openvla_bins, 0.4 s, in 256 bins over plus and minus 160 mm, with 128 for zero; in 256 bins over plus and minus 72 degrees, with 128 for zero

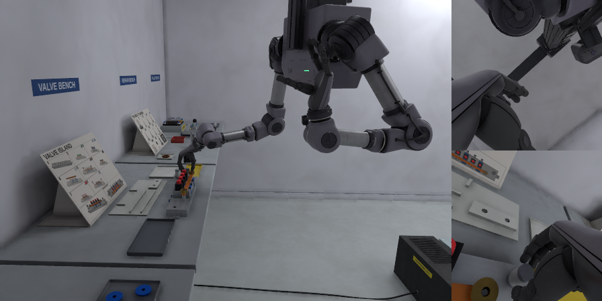R -190 95 1580, 0 97 25, -91 -10 39, 34, tips 15 22 125, 23 71 126, 5 71 125, -11 40 66, -27 38 59. L 183 -234 840, -78 -60 -19, -63 76 15, 96, tips 15 12 123, 26 -105 124, 5 -106 125, -16 -106 122, -40 -102 103. Base. Camera 545, 1 -97 -24

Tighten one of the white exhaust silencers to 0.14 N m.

128 128 128 129 50 108 91 128 128 128 128 128 128 128 128 128 128 128 128 128 128 128 128 128 128 128 128 128 255 128 128 128 128 128 128 128 128 128 128 128 128 128 128 128 128 128 128
